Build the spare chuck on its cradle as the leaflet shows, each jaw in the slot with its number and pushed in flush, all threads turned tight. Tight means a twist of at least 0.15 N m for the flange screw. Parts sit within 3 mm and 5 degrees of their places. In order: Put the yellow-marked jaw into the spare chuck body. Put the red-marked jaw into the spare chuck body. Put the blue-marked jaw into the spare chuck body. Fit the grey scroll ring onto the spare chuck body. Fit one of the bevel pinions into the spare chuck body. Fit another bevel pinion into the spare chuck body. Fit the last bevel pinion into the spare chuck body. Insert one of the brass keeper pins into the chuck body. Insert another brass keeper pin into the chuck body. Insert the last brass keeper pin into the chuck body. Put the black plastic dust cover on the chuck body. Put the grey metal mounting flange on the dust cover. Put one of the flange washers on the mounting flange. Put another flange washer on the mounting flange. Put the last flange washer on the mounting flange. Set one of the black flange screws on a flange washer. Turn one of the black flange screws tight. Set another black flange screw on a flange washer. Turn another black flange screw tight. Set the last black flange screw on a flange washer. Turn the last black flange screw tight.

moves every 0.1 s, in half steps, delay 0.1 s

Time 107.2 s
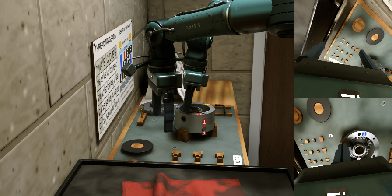C518 R528600531483599501506500600004e571523594 L507587478500600500480500598108e564517431

hold
R499500502500500500500
hold
R500500500
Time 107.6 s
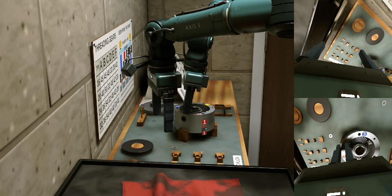C518 R528600531482598501506500600014e571523595 L507587478500600500480500598108e564517431

hold
hold
hold
R494482506500500500503
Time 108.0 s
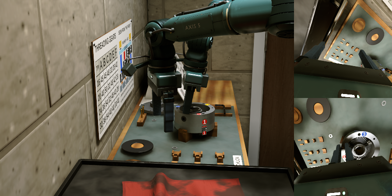C518 R528600531482598501506500600014e571523595 L507587478500600500480500598108e564517431

R484466521e507480513
R458474552e508490527
R435492583e505510537
R424500598e504520539
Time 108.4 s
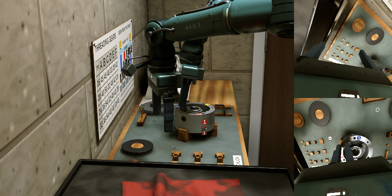C518 R521595539482598501506500600016e573522600 L507587478500600500480500598108e564517431

R424500598e502524530
R425500596e500524521
R426502594e499526511
R434510585e496530500
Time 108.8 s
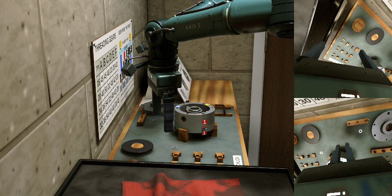C518 R504595560483598501506500600017e573528605 L507587478500600500480500598108e564517431

R444522570e492534489
R461536547e492538486
R477548526e494532485
R490544510e498526492
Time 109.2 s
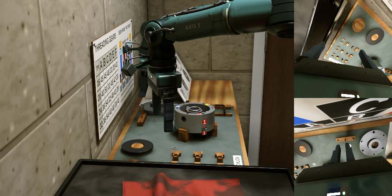C518 R494601573483599501506500600017e571535602 L507587478500600500480500598108e564517431

R496532503e498516495
R500516500e497506496
R501504498e498502499
hold
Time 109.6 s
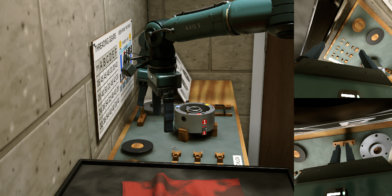C518 R493607574482598501506500600017e571538601 L507587478500600500480500598108e564517431

hold
hold
R500512500
R500524500
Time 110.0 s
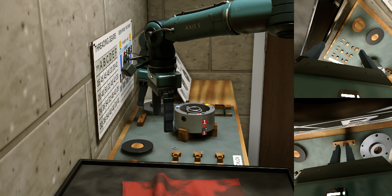C518 R493608574482598501506500600017e571538601 L507587478500600500480500598108e564517431

R502528501
R502524501
R502514501
R500504500
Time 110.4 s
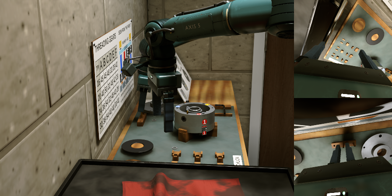C518 R493613574482598501506500600017e571541601 L507587478500600500480500598108e564517431

hold
R500500500500500500483
hold
hold
hold
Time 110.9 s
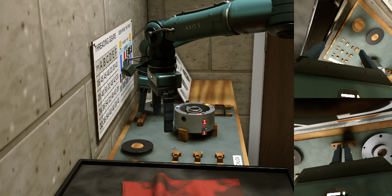C518 R493613574482598501506500600005e571541601 L507587478500600500480500598108e564517431

hold
hold
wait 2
R500482500
R500462500
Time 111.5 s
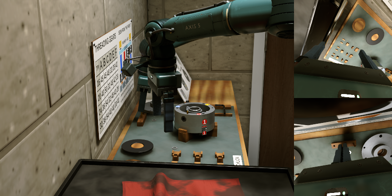C518 R493611574482598501506500600004e571540601 L507587478500600500480500598108e564517431

R500438500
R501422498
R504416497
R512424495e507450508
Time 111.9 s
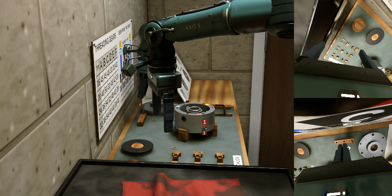C518 R493596574482598501506500600004e572532603 L507587478500600500480500598108e564517431

R532440483
R552458471
R573478458
R589490448
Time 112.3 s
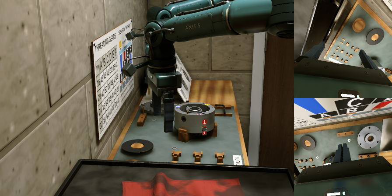C518 R504586568482598501506500600004e576522610 L507587478500600500480500598108e564517431

R599498444e522466530
R599500442e519468519
R603502440499500497500e514470508
R603502440e511472501
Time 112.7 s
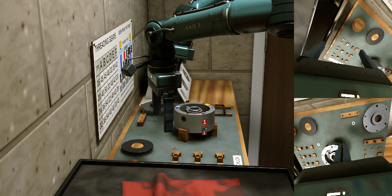C518 R526585556482598501506500600004e580515615 L507587478500600500480500598108e564517431

R600500441e506476494
R597502443e503478486
R574514456
R547526473
